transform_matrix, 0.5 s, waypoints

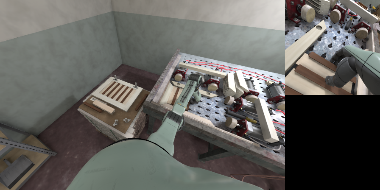R 508 -561 832, 31 16 -94, -64 -69 -34, 51, tips 20 22 148, 31 92 150, 9 92 150, -14 49 79. Base. Head -15 50. Camera 104 -20 1520, 62 -17 -77, -26 -97 0
matrix: 0.704 -0.637 0.315 0.508 -0.701 -0.694 0.163 -0.561 0.115 -0.335 -0.935 0.832; gripper: 0.051; thumb: 0.020 0.022 0.148; index: 0.031 0.092 0.150; middle: 0.009 0.092 0.150; ring: -0.014 0.049 0.079
base: 0.000 0.000 0.000
head: -0.262 0.874

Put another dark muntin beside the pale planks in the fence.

matrix: 0.745 -0.595 0.301 0.522 -0.657 -0.732 0.180 -0.541 0.113 -0.332 -0.937 0.880; gripper: 0.054; thumb: 0.020 0.018 0.149; index: 0.030 0.094 0.150; middle: 0.008 0.094 0.150
